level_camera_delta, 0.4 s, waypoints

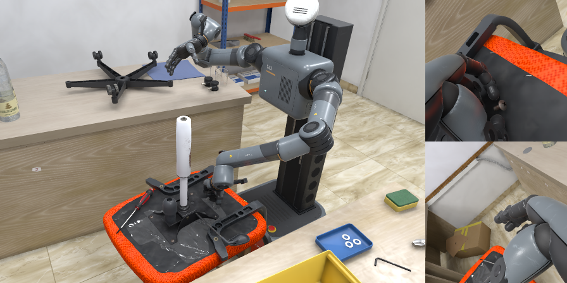R -104 475 1298, -2 42 -91, -95 27 15, 96, tips 17 -13 122, 29 106 124, 6 107 125, -18 107 121. L 38 972 1080, -1 100 -1, 37 -1 -93, 10, tips 17 -28 107, 26 -65 108, 6 -44 75, -13 -40 66. Camera 1584, 2 54 84, 100 -3 0

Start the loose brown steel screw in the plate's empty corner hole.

R500500499500500500500 L503502500500503500490t502482493i499516493m500500495r500500496
